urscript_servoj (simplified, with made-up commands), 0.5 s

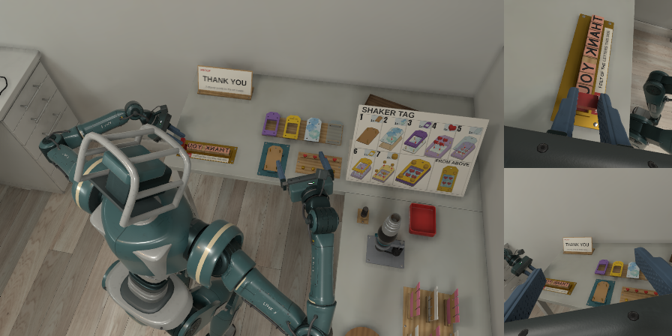R joints -47 75 89 128 -53 52 -14, 363 -295 419, 71 68 -20, 69 -72 0, 110. L joints 19 72 -26 113 -76 58 -49, 424 252 74, 25 -66 -71, -93 -36 0, 25. Torso joints 298. Base. Camera -229 -575 1434, 42 32 -85, 53 -85 -6
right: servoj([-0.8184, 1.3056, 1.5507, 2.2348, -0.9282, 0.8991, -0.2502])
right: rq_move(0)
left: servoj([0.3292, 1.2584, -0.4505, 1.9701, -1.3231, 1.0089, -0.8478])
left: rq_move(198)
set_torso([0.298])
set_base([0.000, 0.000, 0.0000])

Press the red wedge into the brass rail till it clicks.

right: servoj([-0.8180, 1.3051, 1.5505, 2.2347, -0.9272, 0.8996, -0.2511])
left: servoj([0.3276, 1.2092, -0.4798, 1.9272, -1.3561, 1.0065, -0.8842])
left: rq_move(255)
